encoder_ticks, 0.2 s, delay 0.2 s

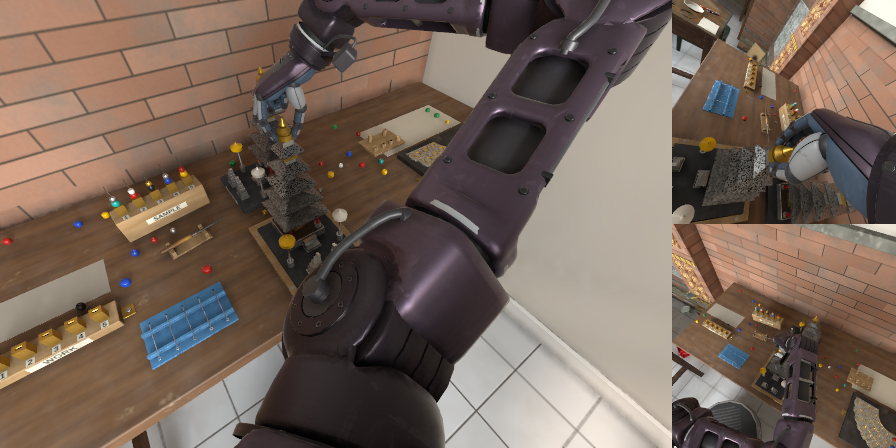R joints 50 131 -56 106 141 -58 -48, 261 -474 1060, -1 0 -100, 93 36 -1, 19, tips 12 24 104, 20 55 106, 6 55 105, -8 34 50, -18 33 45. Torso joints 610. Base. Head -75 49. Camera 69 -78 1329, 17 -63 -75, -97 -26 0
2620,3539,1409,3255,3648,1388,1503,19,12,24,104,20,55,106,6,55,105,-8,34,50,-18,33,45,610,0,0,2048,1193,2603

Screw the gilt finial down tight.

2443,3724,1433,3467,3333,1701,2301,4,14,32,102,19,50,104,5,51,103,-8,35,47,-18,34,44,609,0,0,2048,1194,2603
